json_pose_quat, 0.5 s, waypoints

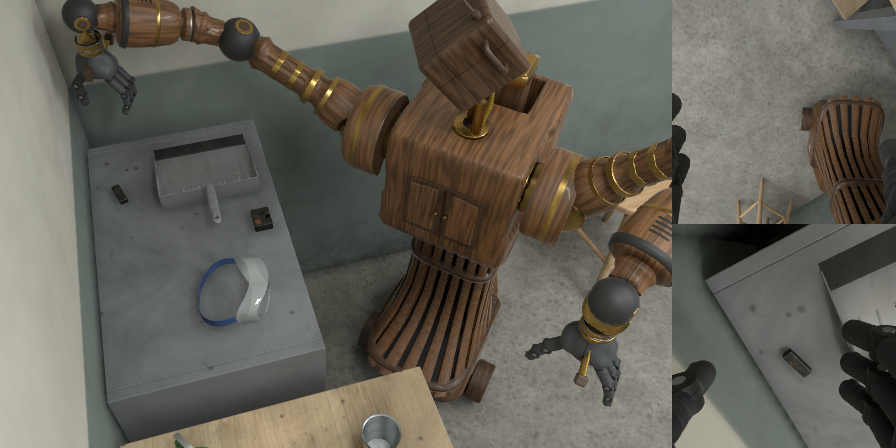R 320 -805 208, 0 -1 -100, -41 91 0, 85, tips 0 -57 145, 23 46 147, 0 46 147, -23 46 147. L 435 371 138, 0 0 -100, 0 -100 0, 126, tips 0 76 145, 23 -74 147, 0 -74 147, -23 -74 147. Camera 1161 264 1259, -56 -30 -77, -48 88 1
{"right": {"position": [0.320, -0.805, 0.208], "rotation": [0.001, 0.208, -0.978, 0.003], "gripper": 0.085, "thumb": [0.000, -0.057, 0.145], "index": [0.023, 0.046, 0.147], "middle": [0.000, 0.046, 0.147], "ring": [-0.023, 0.046, 0.147]}, "left": {"position": [0.435, 0.371, 0.138], "rotation": [0.001, 1.000, 0.000, 0.001], "gripper": 0.126, "thumb": [0.000, 0.076, 0.145], "index": [0.023, -0.074, 0.147], "middle": [0.000, -0.074, 0.147], "ring": [-0.023, -0.074, 0.147]}}

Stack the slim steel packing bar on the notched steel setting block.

{"right": {"position": [0.368, -0.756, 0.201], "rotation": [-0.001, 0.387, -0.922, -0.001], "gripper": 0.055, "thumb": [0.000, -0.039, 0.145], "index": [0.023, 0.031, 0.147], "middle": [0.000, 0.031, 0.147], "ring": [-0.023, 0.031, 0.147]}, "left": {"position": [0.434, 0.371, 0.138]}}
